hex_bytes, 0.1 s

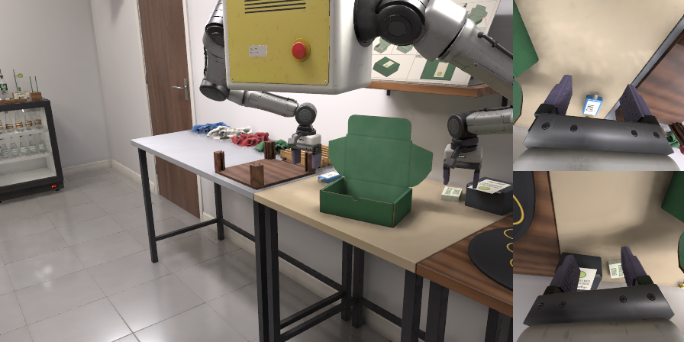R 588 426 1236, 6 99 11, -86 0 52, 67. L 162 432 1514, 0 100 0, -71 0 70, 78. Base. Camera 540, -1 29 96, 100 4 0

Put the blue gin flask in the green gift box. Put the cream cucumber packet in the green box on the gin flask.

6D88048368008008004936EE81785F80380E8252B9800800800
